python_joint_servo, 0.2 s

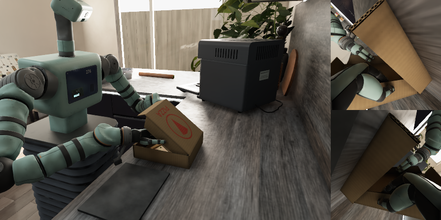R joints 30 52 -45 125 1 -31 -22, 498 -102 89, 99 5 -8, -6 100 -7, 0, tips 13 34 104, 18 45 104, 4 45 103. L joints 19 31 -28 124 30 -39 -65, 502 81 90, 100 -4 -9, 5 99 9, 0, tips 17 -36 102, 17 -47 104, 4 -44 103. Torso joints 272. Base. Camera 763 -748 456, -35 87 -34, 93 37 -1
right.servo_j([0.522, 0.910, -0.781, 2.186, 0.012, -0.537, -0.379])
right.gripper.move(0.000)
right.move_thumb(0.013, 0.034, 0.104)
right.move_index(0.018, 0.045, 0.104)
right.move_middle(0.004, 0.045, 0.103)
left.servo_j([0.331, 0.538, -0.490, 2.160, 0.521, -0.683, -1.140])
left.gripper.move(0.000)
left.move_thumb(0.017, -0.036, 0.102)
left.move_index(0.017, -0.047, 0.104)
left.move_middle(0.004, -0.044, 0.103)
torso.move(0.272)
base.move(0.000, 0.000, 0.000)

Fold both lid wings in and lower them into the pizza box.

right.servo_j([0.564, 0.954, -0.821, 2.178, 0.050, -0.520, -0.399])
right.move_thumb(0.015, 0.049, 0.097)
right.move_index(0.017, 0.037, 0.100)
right.move_middle(0.004, 0.045, 0.104)
left.servo_j([0.340, 0.559, -0.500, 2.155, 0.538, -0.677, -1.146])
left.move_thumb(0.018, -0.051, 0.095)
left.move_index(0.017, -0.040, 0.102)
left.move_middle(0.004, -0.043, 0.102)
